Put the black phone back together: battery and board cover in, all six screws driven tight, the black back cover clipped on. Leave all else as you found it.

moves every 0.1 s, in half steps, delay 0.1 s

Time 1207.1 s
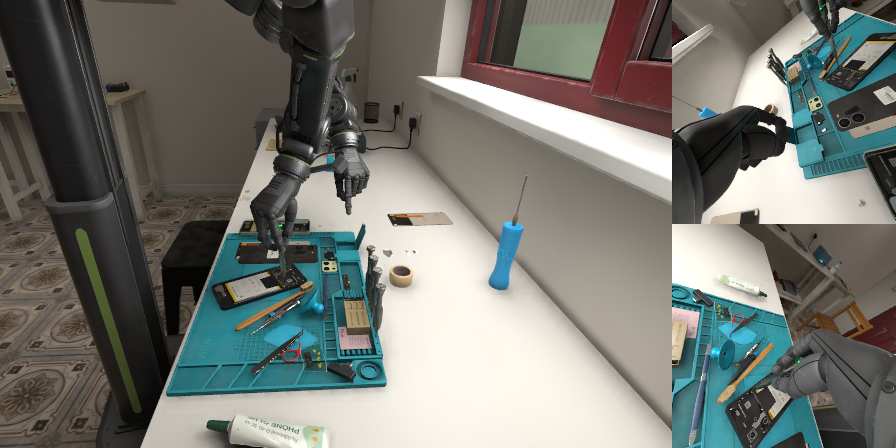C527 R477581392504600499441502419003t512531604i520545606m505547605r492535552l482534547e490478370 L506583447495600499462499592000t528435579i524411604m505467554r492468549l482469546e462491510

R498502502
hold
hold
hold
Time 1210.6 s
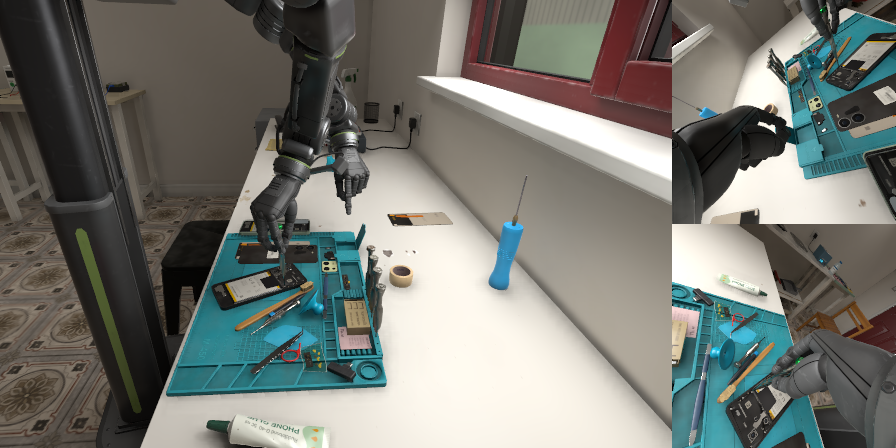C527 R477581392504600499441502419003t512531604i520545606m505547605r492535552l482534547e491478371 L506583447495600499462499592000t528435579i524411604m505467554r492468549l482469546e462491510

hold
hold
hold
R498500502
R498502502
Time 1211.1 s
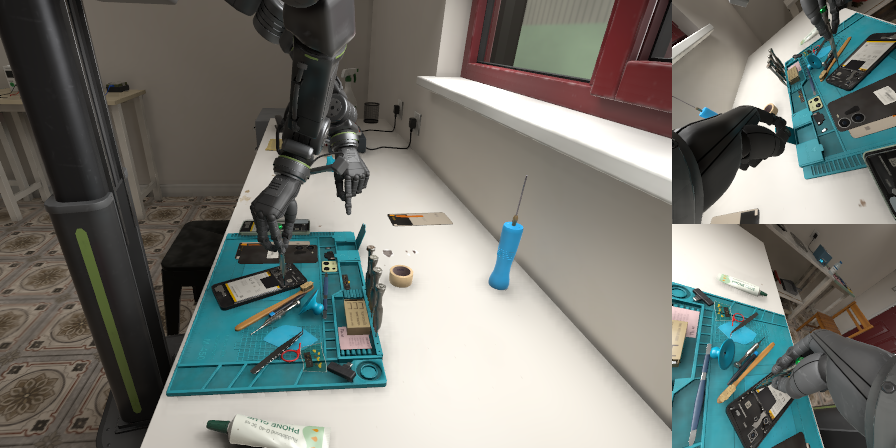C527 R477581392504600499441502419002t512531604i520545606m505547605r492535552l482534547e491478371 L506583447495600499462499592000t528435579i524411604m505467554r492468549l482469546e462491510

R500502502
R499502504500500502500
R501500506501500504500
R501500506
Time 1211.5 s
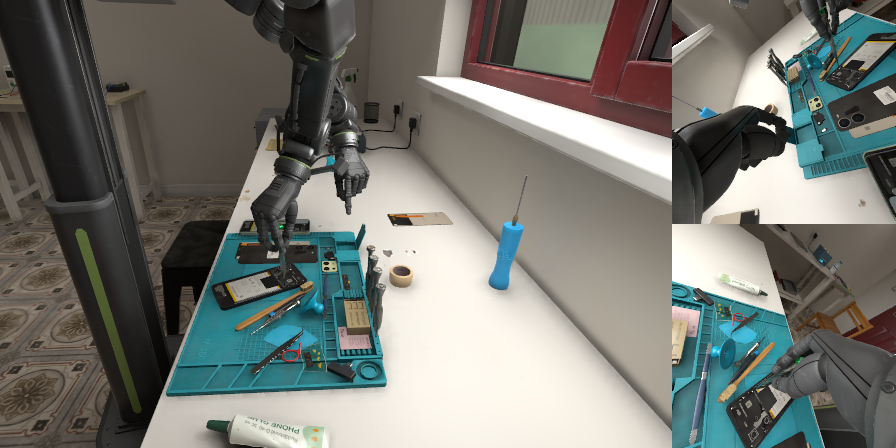C527 R477581393503600499441501419002t512531604i520545606m505547605r492535552l482534547e491478371 L505583447495600499462499592000t528435579i524411604m505467554r492468549l482469546e462491510

R503500507501500504500
R501500506501500504500
R501500506
hold
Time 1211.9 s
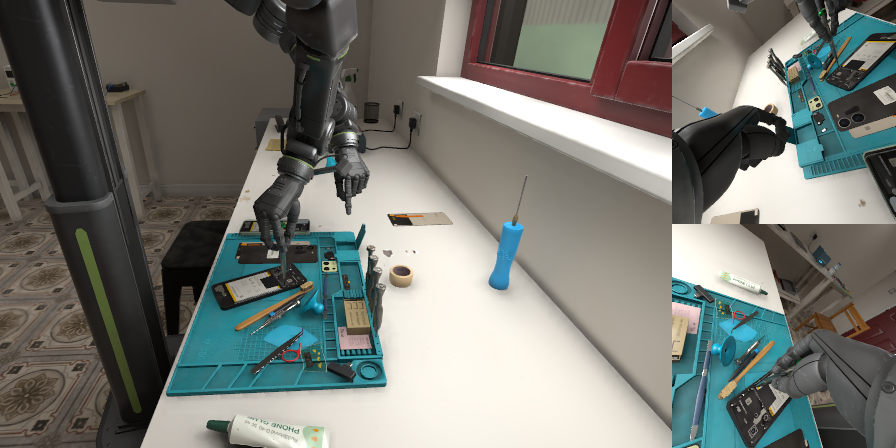C527 R478581394500600500442500419002t512531604i520545606m505547605r492535552l482534547e491478371 L505583447495600499462499592000t528435579i524411604m505467554r492468549l482469546e462491510

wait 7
R498502502
hold
R498502502500506500500
R498502502500516500500
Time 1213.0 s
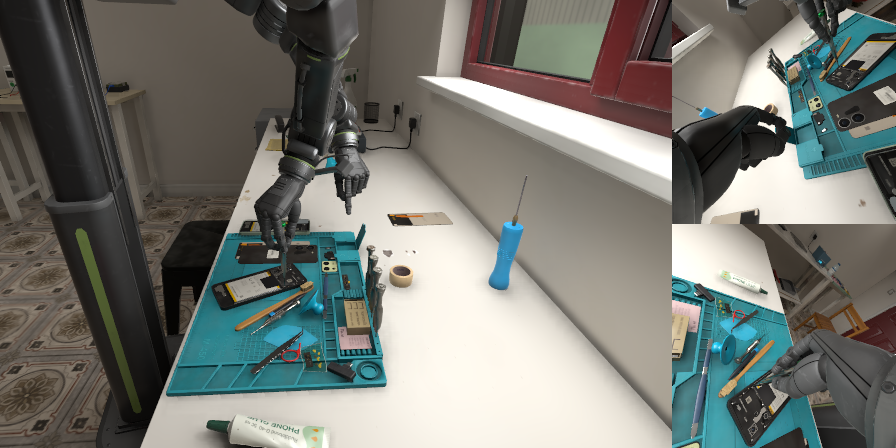C527 R478581394500600500441500419002t512531604i520545606m505547605r492535552l482534547e491478372 L505583447495600499462499592000t528435579i524411604m505467554r492468549l482469546e462491510

R498502500500528500500
R498502500500542500500
R498500500500556500500
R498500500500570500500
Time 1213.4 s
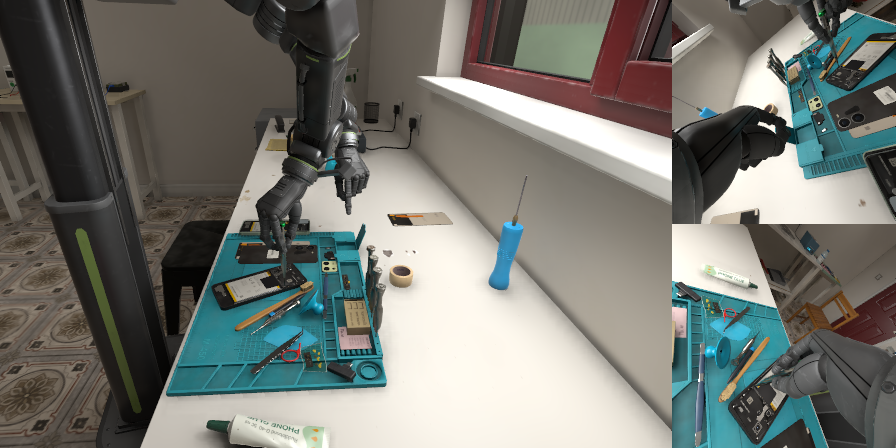C527 R478582394500600500426500432002t512531604i520545606m505547605r492535552l482534547e490479369 L505583447495600499462499592000t528435579i524411604m505467554r492468549l482469546e462491510

R498500500500582500500
R498500500500590500500
R500500500500594500500
R500500500500596500500
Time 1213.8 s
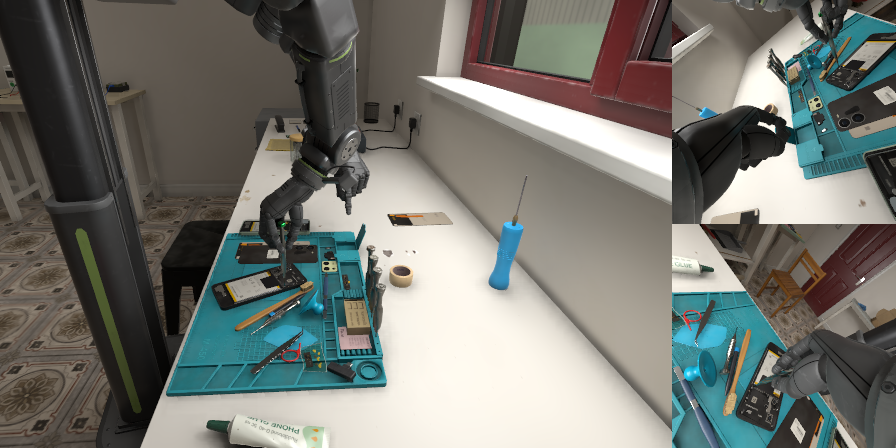C527 R478582394500600500404500473002t512531604i520545606m505547605r492535552l482534547e486479362 L505583447495600499462499592000t528435579i524411604m505467554r492468549l482469546e462491510

R500500500500596500500
R498500500500596500500
R498500500500596500500e467490454
R498500500500594500500
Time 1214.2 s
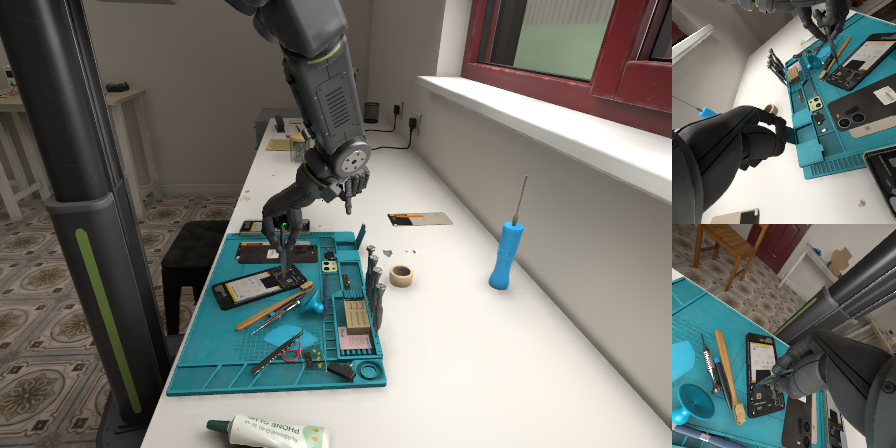C527 R478582394500600500403500525002t512531604i520545606m505547605r492535552l482534547e480478354 L505583447495600499462499592000t528435579i524411604m505467554r492468549l482469546e462491510

R498500500500592498500
R498500500500590498500
R498500500500586498500
R498500500500584500500
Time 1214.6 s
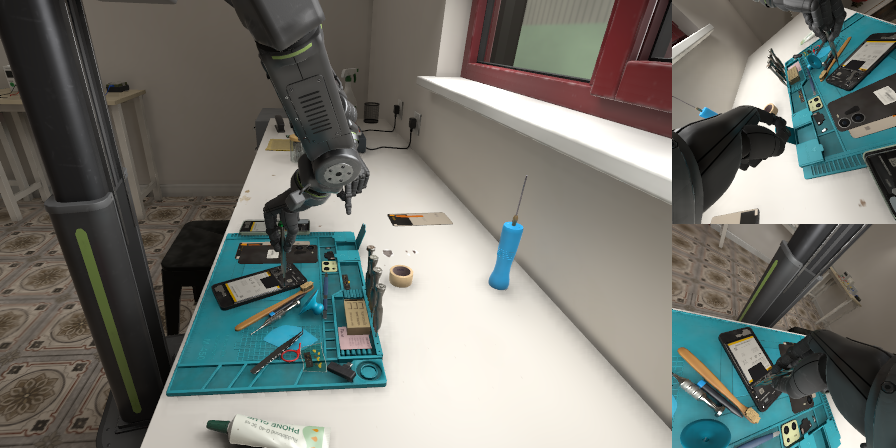C527 R478582394500600500427500568002t512531604i520545606m505547605r492535552l482534547e474476347 L505583447495600499462499592000t528435579i524411604m505467554r492468549l482469546e462491510

R498500500500580500500
R498500500500576500500
R498500500500572498500
R496500499500568498500
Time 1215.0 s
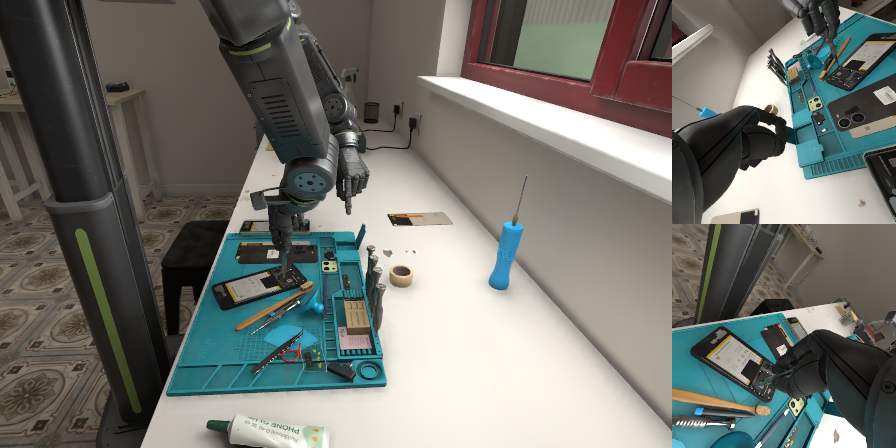C527 R478582393500600500462500592002t512531604i520545606m505547605r492535552l482534547e468475342 L505583447495600499462499592000t528435579i524411604m505467554r492468549l482469546e462491510

R496500501500564498500
R496500501500560500500
R498498502500556500500
R498500502500552500500
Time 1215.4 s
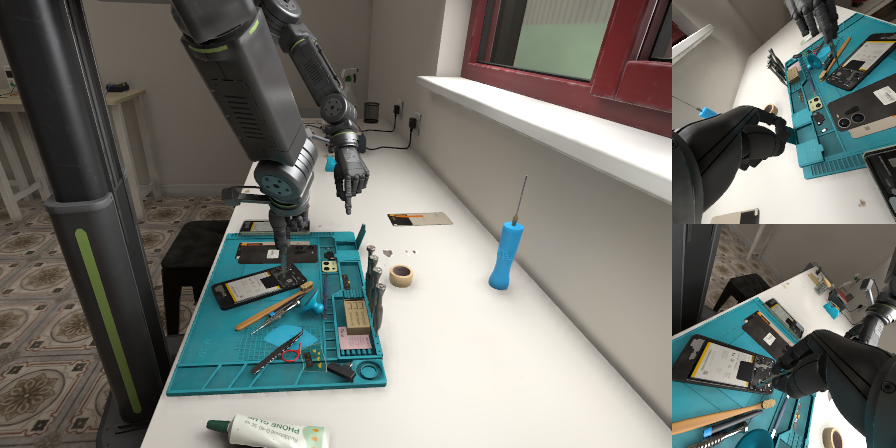C527 R478582393500600500495500600002t512531604i520545606m505547605r492535552l482534547e463474338 L505583447495600499462499592000t528435579i524411604m505467554r492468549l482469546e462491510

R498500502500548498500
R498500502500546498500
R496500501500544500500
R498500502500544500500
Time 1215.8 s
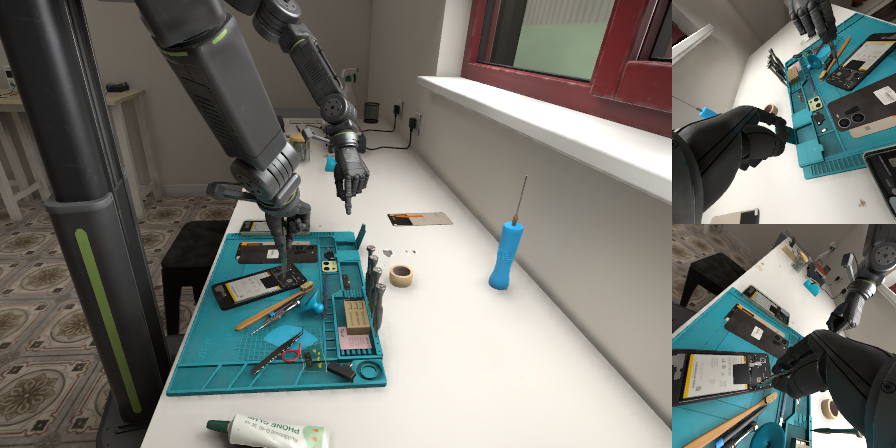C527 R478582394500600500522500598002t512531604i520545606m505547605r492535552l482534547e458475336 L505583447495600499462499592000t528435579i524411604m505467554r492468549l482469546e462491510

R498500502500544500500
R498500502500544498500
R498500502500546498500
R496500501500548498500
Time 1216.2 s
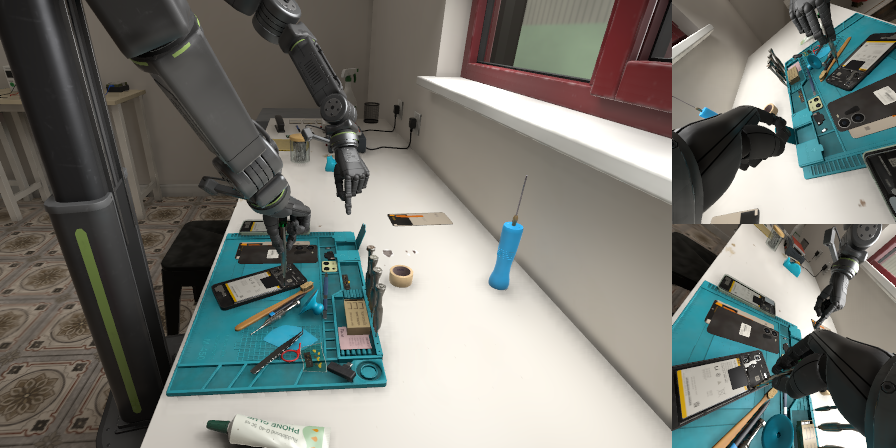C527 R477582394500600500545500589002t512531604i520545606m505547605r492535552l482534547e450477334 L505583447495600499462499592000t528435579i524411604m505467554r492468549l482469546e462491510

R498500502500556500500
R498500502500564500500
R498500502500574500500
R498500502500582498500
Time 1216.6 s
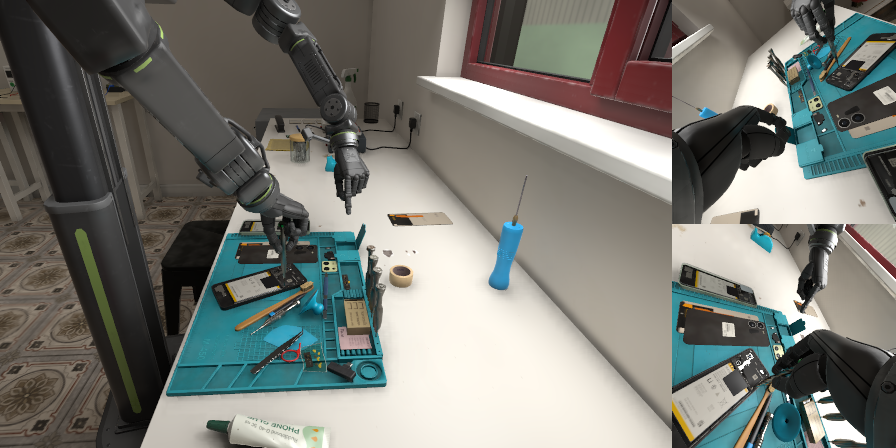C527 R477582394499600500571501570002t512531604i520545606m505547605r492535552l482534547e442481333 L505583447495600499462499592000t528435579i524411604m505467554r492468549l482469546e462491510

R498500502498584498500
R498500502498582498500
R496500501500574500500
R496500501500564500500
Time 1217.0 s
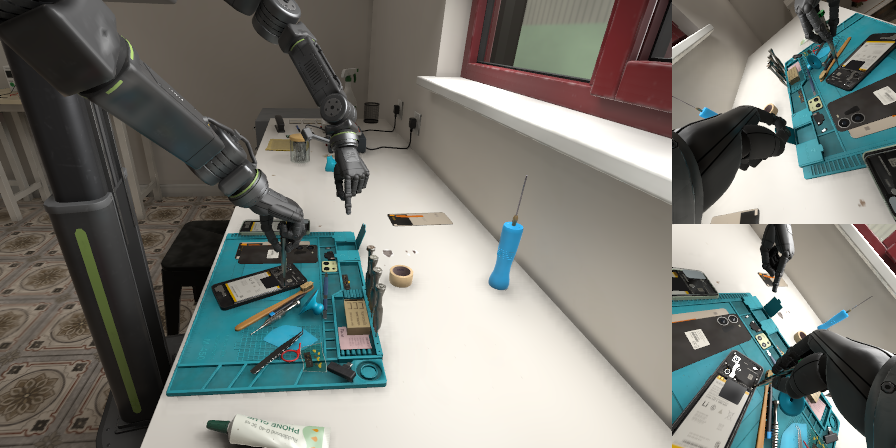C527 R477582394499600500595500532002t512531604i520545606m505547605r492535552l482534547e433487335 L505583447495600499462499592000t528435579i524411604m505467554r492468549l482469546e462491510

R495500503500548500500
R497500504498536498500e484524514
hold
hold
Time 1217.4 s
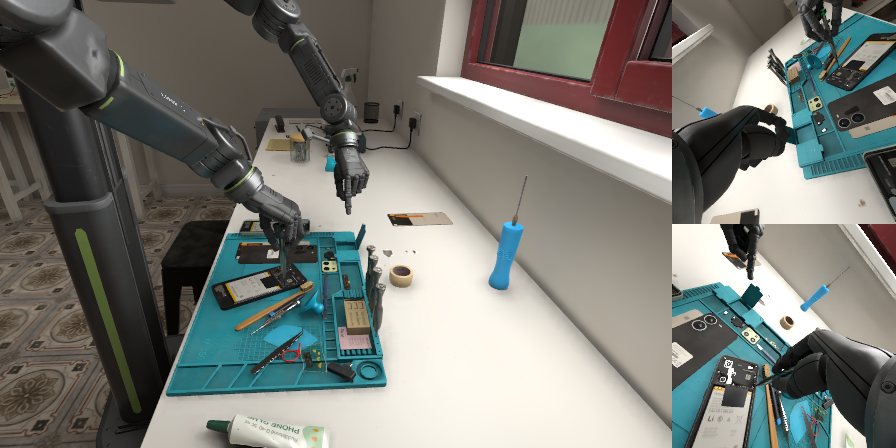C527 R477582394500600500600500509002t512531604i520545606m505547605r492535552l482534547e430491337 L505583447495600499462499592000t528435579i524411604m505467554r492468549l482469546e462491510

R498500502500504500500
hold
hold
hold
R498496502
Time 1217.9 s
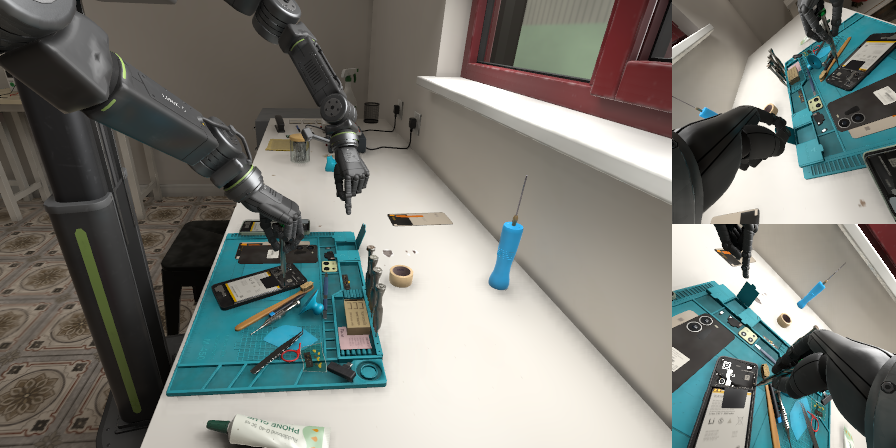C527 R477582394500600500600500507002t512531604i520545606m505547605r492535552l482534547e430491337 L505583447495600499462499592000t528435579i524411604m505467554r492468549l482469546e462491510

R500492502
R500488502
R498484502500496500500
R496488499500482500500
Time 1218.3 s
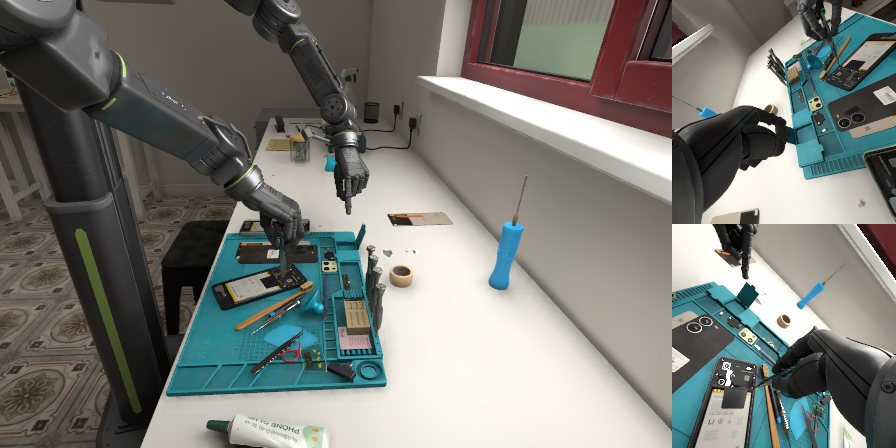C527 R477581394500600500600500508003t512531604i520545606m505547605r492535552l482534547e430490337 L505583447495600499462499592000t528435579i524411604m505467554r492468549l482469546e462491510

R496492499500464500500
R496496499500448500500
R498498498500438500500
R498498498500430500500
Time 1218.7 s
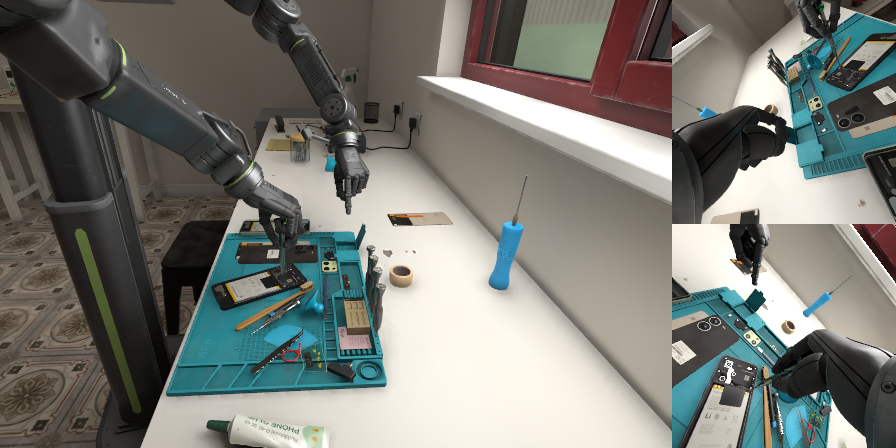C527 R477579394500600500596501527003t512531604i520545606m505547605r492535552l482534547e434485334 L505583447495600499462499592000t528435579i524411604m505467554r492468549l482469546e462491510

R498498500500424500500
R498498500502414500500
R498498500502406500500
R498498500502408500500
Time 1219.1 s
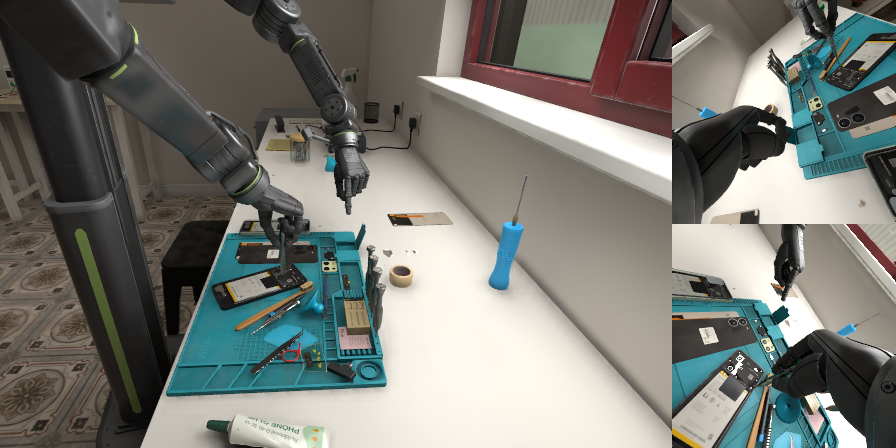C527 R477580394500600500576501565003t512531604i520545606m505547605r492535552l482534547e442479332 L505583447495600499462499592000t528435579i524411604m505467554r492468549l482469546e462491510

R498498500500412500500
R500498500500418500500
R500498498500416498500
R501496496500414500500e588472530
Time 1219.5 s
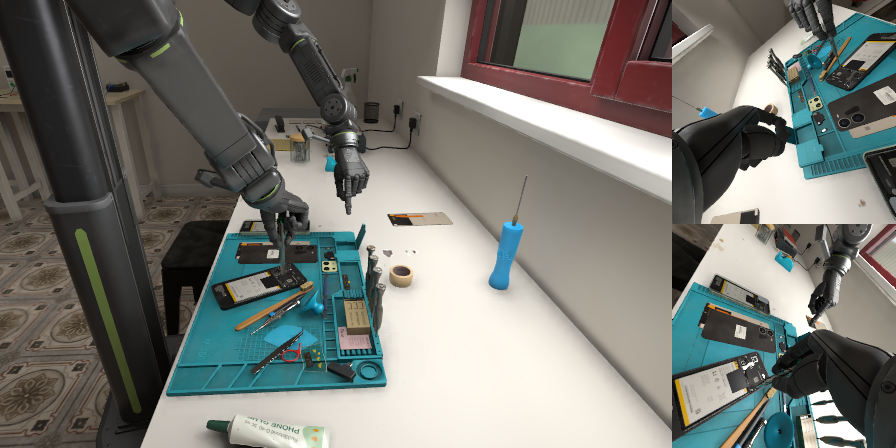C527 R477580394500600500536500593003t512531604i520545606m505547605r492535552l482534547e455474335 L505583447495600499462499592000t528435579i524411604m505467554r492468549l482469546e462491511

R501498494500408500500
R499500494498392502500
R499500494498374502500
R501500496496362499500
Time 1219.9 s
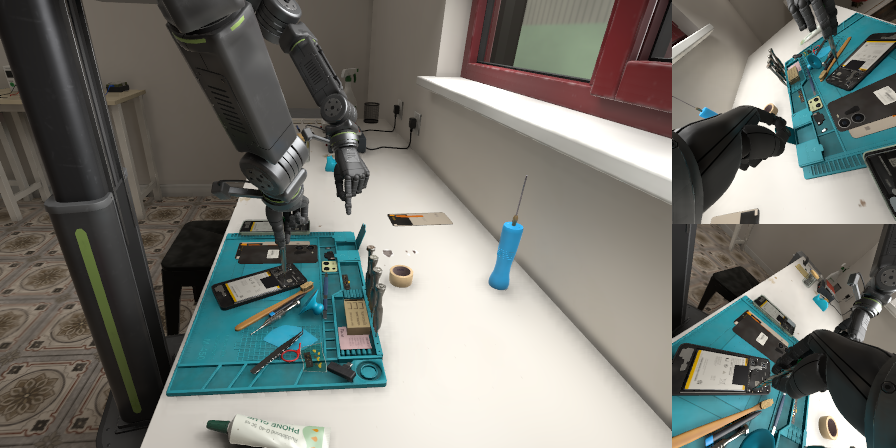C527 R477580394501600501484499599003t512531604i520545606m505547605r492535552l482534547e467472340 L505583446495600499462499592000t528435579i524411604m505467554r492468549l482469546e462491511

R503500496496354499500
R504500499496354499500e583510580
R504498501498356500500
R504498503498364500500e561516576
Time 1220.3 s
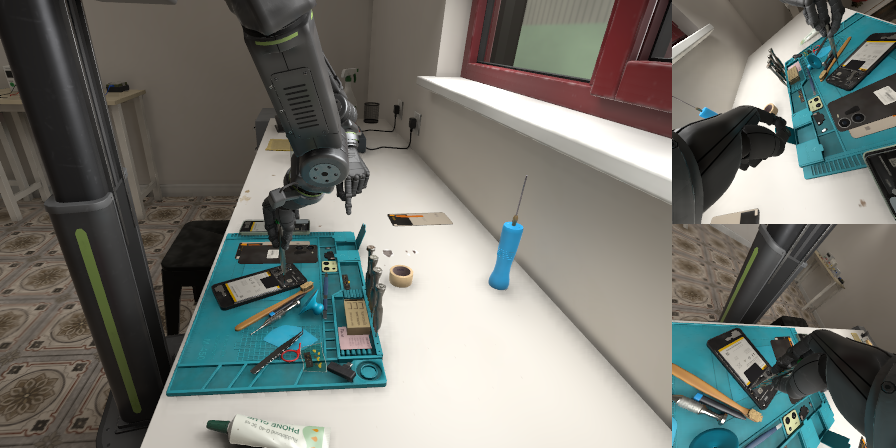C527 R477580393500600501418500558003t512531604i520545606m505547605r492535552l482534547e479473351 L506583447495600499462499592000t528435579i524411604m505467554r492468549l482469546e462491511

R502498502498370500500
R501498504498378500500e535522560
R501498504498388500500
R501500506498398498500
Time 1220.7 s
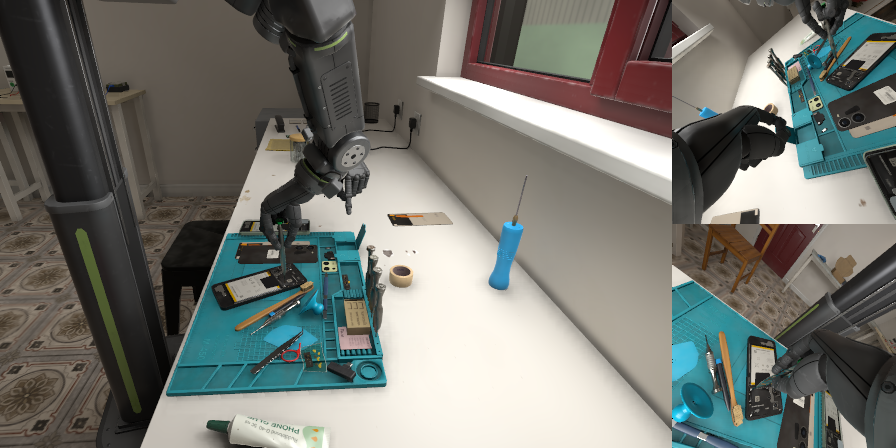C527 R478580393500600501400500490003t512531604i520545606m505547605r492535552l482534547e486476360 L506583447495600499462499592000t528435579i524411604m505467554r492468549l482469546e462491510

R499500506498408498500
R499500506498416498500
R497498506498424500500
R499498504500432500500
